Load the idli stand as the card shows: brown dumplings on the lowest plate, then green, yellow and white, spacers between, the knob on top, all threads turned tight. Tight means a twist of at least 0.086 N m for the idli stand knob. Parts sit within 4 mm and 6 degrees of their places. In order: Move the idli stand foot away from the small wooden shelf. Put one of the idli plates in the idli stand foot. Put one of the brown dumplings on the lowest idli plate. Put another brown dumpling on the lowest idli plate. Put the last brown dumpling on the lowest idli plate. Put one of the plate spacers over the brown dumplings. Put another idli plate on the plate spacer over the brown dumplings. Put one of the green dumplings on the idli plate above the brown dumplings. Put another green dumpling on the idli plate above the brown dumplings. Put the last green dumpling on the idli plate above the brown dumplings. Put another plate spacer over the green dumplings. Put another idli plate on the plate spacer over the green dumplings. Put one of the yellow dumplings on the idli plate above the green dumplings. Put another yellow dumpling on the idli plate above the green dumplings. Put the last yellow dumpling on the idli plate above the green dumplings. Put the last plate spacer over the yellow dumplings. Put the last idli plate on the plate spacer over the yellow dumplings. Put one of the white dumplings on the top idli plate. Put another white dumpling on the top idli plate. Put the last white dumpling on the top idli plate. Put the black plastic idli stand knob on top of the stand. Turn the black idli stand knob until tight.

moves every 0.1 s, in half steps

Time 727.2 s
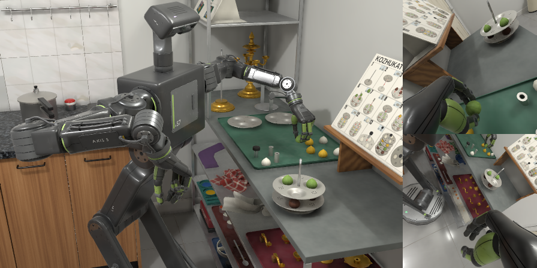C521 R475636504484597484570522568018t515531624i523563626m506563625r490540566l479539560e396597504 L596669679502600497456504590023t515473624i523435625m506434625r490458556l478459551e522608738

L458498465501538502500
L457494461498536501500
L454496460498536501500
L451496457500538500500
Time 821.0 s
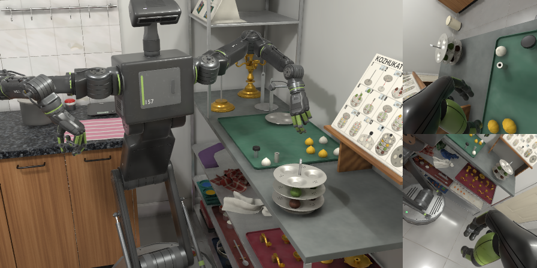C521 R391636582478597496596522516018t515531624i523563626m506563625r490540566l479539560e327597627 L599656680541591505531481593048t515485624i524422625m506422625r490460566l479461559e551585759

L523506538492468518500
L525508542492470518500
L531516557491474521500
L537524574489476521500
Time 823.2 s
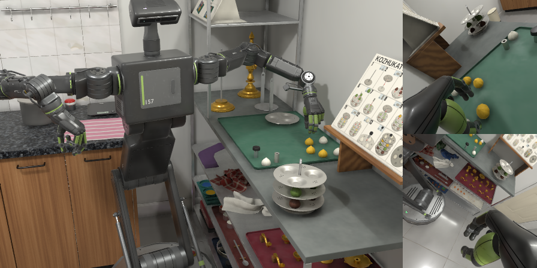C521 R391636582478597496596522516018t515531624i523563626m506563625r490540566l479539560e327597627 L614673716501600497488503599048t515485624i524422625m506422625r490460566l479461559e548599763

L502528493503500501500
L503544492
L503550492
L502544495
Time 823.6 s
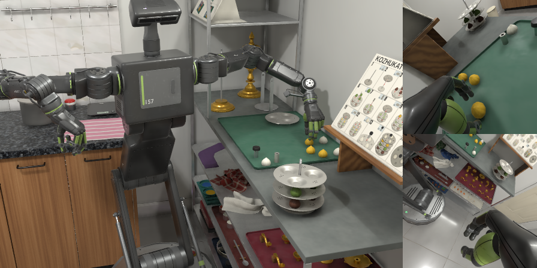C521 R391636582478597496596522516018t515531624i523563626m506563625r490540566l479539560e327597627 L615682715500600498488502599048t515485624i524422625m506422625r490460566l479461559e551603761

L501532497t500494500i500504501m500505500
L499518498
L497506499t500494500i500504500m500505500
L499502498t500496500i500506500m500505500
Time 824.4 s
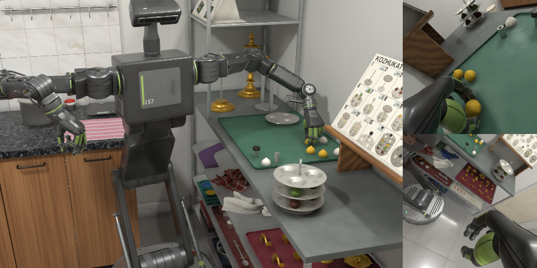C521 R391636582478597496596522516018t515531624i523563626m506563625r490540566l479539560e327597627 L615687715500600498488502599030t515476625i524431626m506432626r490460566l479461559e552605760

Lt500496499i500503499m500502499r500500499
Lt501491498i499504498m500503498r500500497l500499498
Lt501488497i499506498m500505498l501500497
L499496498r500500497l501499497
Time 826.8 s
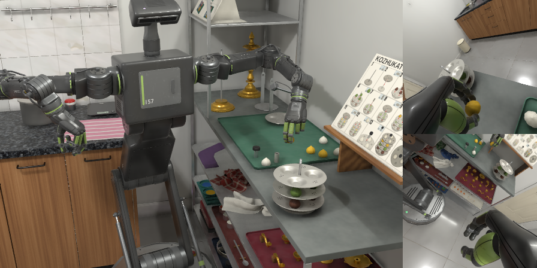C521 R391636582478597496596522516018t515531624i523563626m506563625r490540566l479539560e327596627 L578654641498600498533502594023t515473624i524435625m506435625r490457556l478458551e571598737

L505482397499486498500
L510482398499482498500
L514484398499480498500
L519486398499480498500
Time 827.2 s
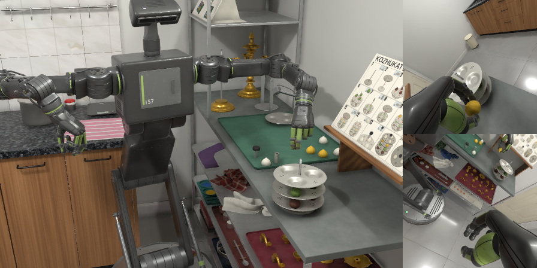C521 R391636582478597496596522516018t515531624i523563626m506563625r490540566l479539560e327596627 L580651619499600498522502598023t515473624i524435625m506435625r490457556l478458551e578605718

L523486399497480499500e515516406
L526486402497482499500e509510407
L529488407499484498500e503502409
L528490418499486498500e498502413
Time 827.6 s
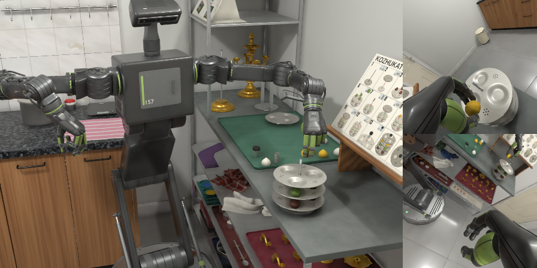C521 R391636581478597496596522516018t515531624i523563626m506563625r490540566l479539560e327597627 L585649598499600498508502600023t515473624i524435625m506435625r490457556l478458551e580608697

L524492439499488498500
L517494461499492498500
L511494483
L503496497
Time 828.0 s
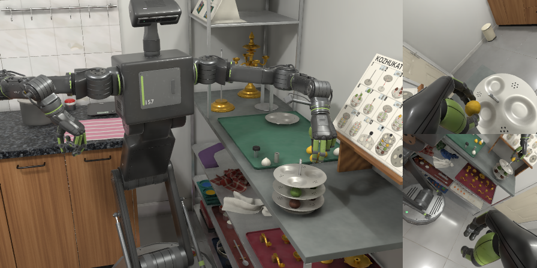C521 R391636581478597496596522516018t515531624i523563626m506563625r490540566l479539560e327596627 L589648587499600498502502600023t515473624i524435625m506435625r490457556l478458551e579608687

hold
hold
hold
hold
L500498504
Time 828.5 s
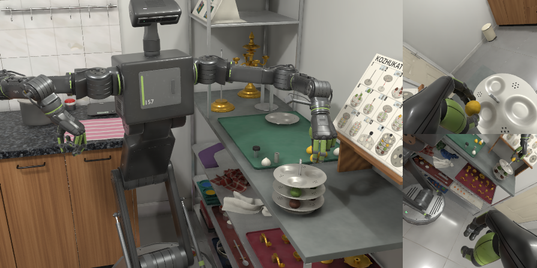C521 R391636581478597496596522516018t515531624i523563626m506563625r490540566l479539560e327597627 L589648587500600498503502600023t515473624i524435625m506435625r490457556l478458551e579608687

L500498506
hold
L499498503
hold
hold
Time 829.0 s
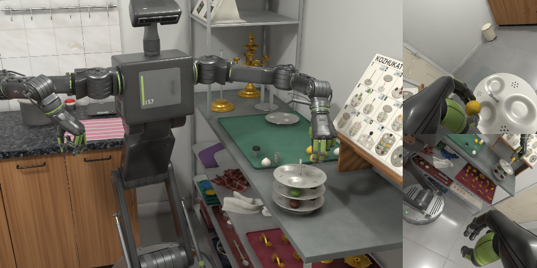C521 R391636582478597496596522516018t515531624i523563626m506563625r490540566l479539560e327597627 L589648588500600498503502600023t515473624i524435625m506435625r490457556l478458551e579608687

L497512503
L495528504498498501500
L496542506
L500544504
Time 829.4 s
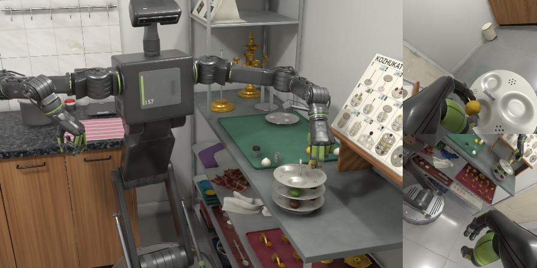C521 R391636582478597496596522516018t515531624i523563626m506563625r490540566l479539560e327597627 L588655588499600497502503600023t515473624i524435625m506435625r490457556l478458551e579610689

L499540503
L499532503
L499516503499500498500
Lt501493499i499504499m500503499
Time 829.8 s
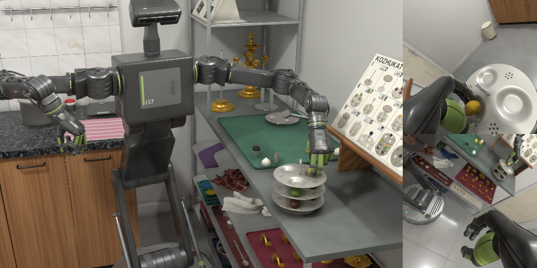C521 R391636581478597496596522516018t515531624i523563626m506563625r490540566l479539560e327597627 L588661588500600497502503600023t515473624i524435625m506435625r490457556l478458551e579613689

Lt500498500i500501500m500501500
Lt500501500i500499500m500499500
Lt500502500i500497500m500497500
hold
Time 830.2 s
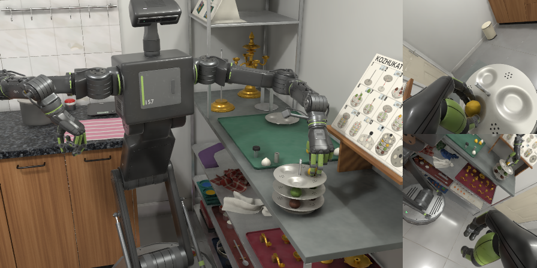C521 R391636582478597496596522516018t515531624i523563626m506563625r490540566l479539560e327597627 L588660588500600497502503600027t515475624i524433625m506434625r490457556l478458551e579613689

hold
Lt500503500i500498500m500498500
L501496502t500501500i500497500m500497500r500501502l500501502
L500492500t500503500i500495500m500495500r500502502
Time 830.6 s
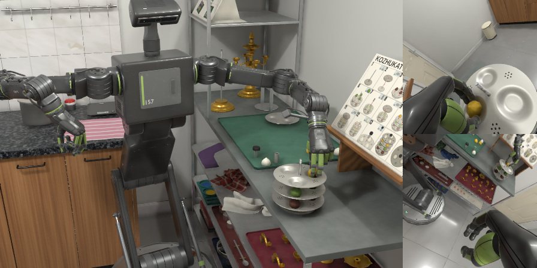C521 R391636581478597496596522516018t515531624i523563626m506563625r490540566l479539560e327597627 L589660588500600497502503600032t515477624i524430625m506430625r490458557l478459552e579613689

L498488501t500503500r500501504l500501503
L499488503m500497500l500501503
Lr500499505l501500503
L499496503r500501505l500500503
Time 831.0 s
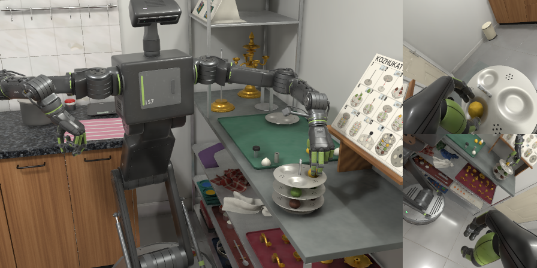C521 R391636581478597496596522516018t515531624i523563626m506563625r490540566l479539560e327597627 L588659588500600497502503600038t515479624i524427625m506427625r490459561l478460555e579612689

Lt500501500r500501505l501500502
Ll500500502
L501494502
L501480502
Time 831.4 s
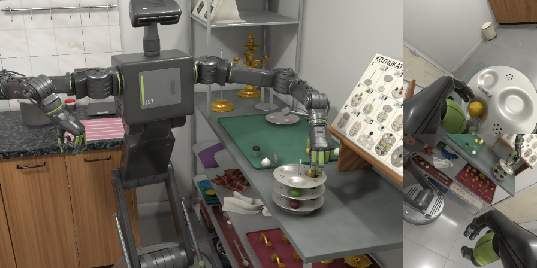C521 R391636581478597496596522516018t515531624i523563626m506563625r490540566l479539560e327597627 L588658588500600497502503600039t515480624i524427625m506426625r490460566l478460558e579612689

L498462507t500505500i500495500m500495500
L492452529500504500500l501501501
L486452557500506500500
L480470583500508500500
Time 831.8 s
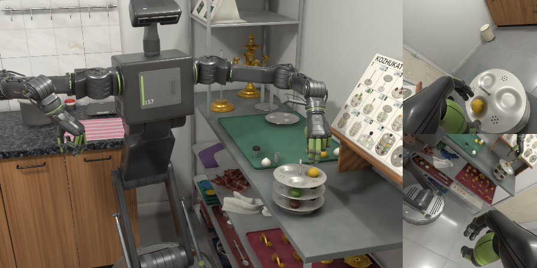C521 R391636581478597496596522516018t515531624i523563626m506563625r490540566l479539560e327597627 L586649596500600497505503600048t515484624i524422625m506422625r490460566l479461559e580609695

L477490601501510502500
L475504608501510502500
L475504606501510502500
L475504606501512502500
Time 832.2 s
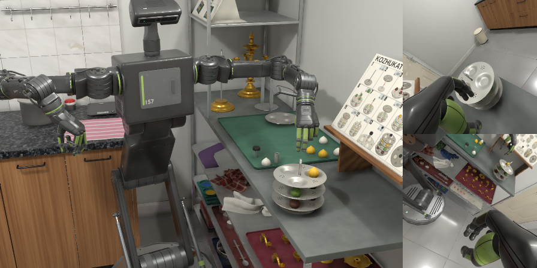C521 R391636582478597496596522516018t515531624i523563626m506563625r490540566l479539560e327597627 L582649616500600497511503599048t515485624i524422625m506421625r490460566l479461559e579606716

L475504606501512502500
L477506607501512502500
L479508607500512500500e458468591
L488510608500512500500
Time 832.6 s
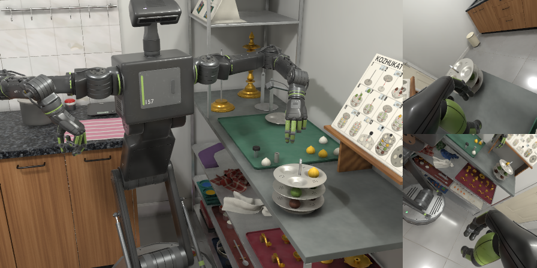C521 R391636582478597496596522516018t515531624i523563626m506563625r490540566l479539560e327597627 L577651641500600497521503598048t515485624i524422625m506421625r490460566l479461559e571598737

L496512607501512502500
L508520604501512502500
L518524602501510502500
L531528597501506502500
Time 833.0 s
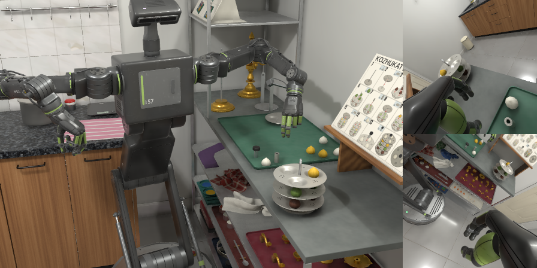C521 R391636582478597496596522516018t515531624i523563626m506563625r490540566l479539560e327596627 L579655661499600497528503596048t515485624i524422625m506421625r490460566l479461559e559593752

L542532591500500500500
L554536584500492500500
L563538579502484499500
L568540570502480499500
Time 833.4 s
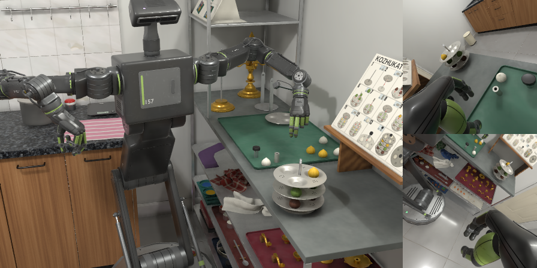C521 R391636582478597496596522516018t515531624i523563626m506563625r490540566l479539560e327596627 L591663682499600497521503598048t515485624i524422625m506421625r490460566l479461559e553593759

L573542562500482500500
L576540552500484500500
L573538545502484499500
L555530530502488499500
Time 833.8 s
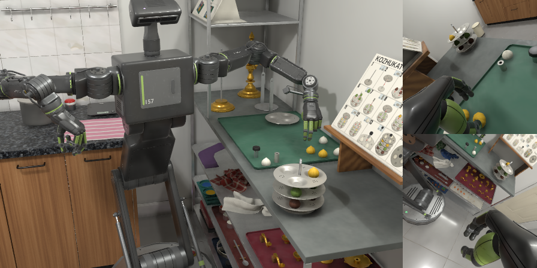C521 R391636582478597496596522516018t515531624i523563626m506563625r490540566l479539560e327596627 L605671692499600496510504599048t515485624i524422625m506421625r490460566l479461559e555597757

L537518518502492499500
L518508508
hold
hold
